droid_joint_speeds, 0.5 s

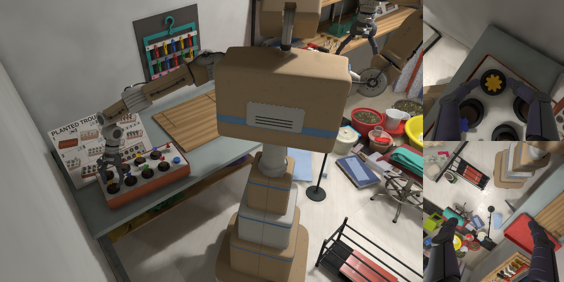R joints 152 33 -112 115 -84 52 74, 291 -251 528, 0 0 -100, 0 100 0, 126, tips 0 -74 146, 0 74 147. L joints 105 135 -139 57 -60 -15 -72, -271 664 108, -44 2 -90, 4 100 0, 48, tips 0 31 146, 0 -33 147. Torso joints 661. Base. Camera -975 -89 1127, 70 27 -66, 31 -95 -5

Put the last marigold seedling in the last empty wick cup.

[0.00, 0.00, 0.00, 0.00, 0.00, 0.00, 0.00, 0.00, 0.000, 0.000, 0.000, 0.000, 0.000, 0.000, -0.58, 0.04, 0.64, 0.57, -0.34, 0.24, 0.33, 0.33, 0.000, 0.049, 0.001, 0.000, -0.048, 0.000, -0.001, 0.000, 0.000, 0.000]
